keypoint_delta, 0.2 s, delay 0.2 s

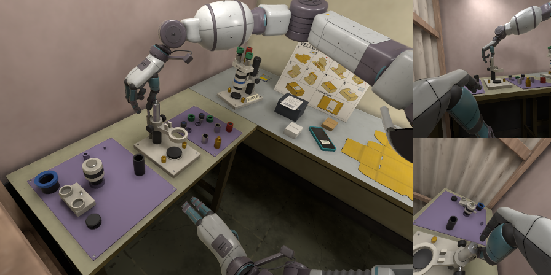R -155 468 668, 0 100 1, -80 1 -60, 5, tips 22 41 152, 24 79 155, 9 54 93. L 89 604 340, -6 73 68, 78 46 -43, 119, tips 21 14 152, 30 -130 154, 6 -130 154. Base. Camera 636, 8 65 75, 99 -13 0

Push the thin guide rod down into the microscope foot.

R501517503508500504492500492t499490503i500500500m500500500 L498501501501500500500500501t500500500i500500500m500500500 B500500500
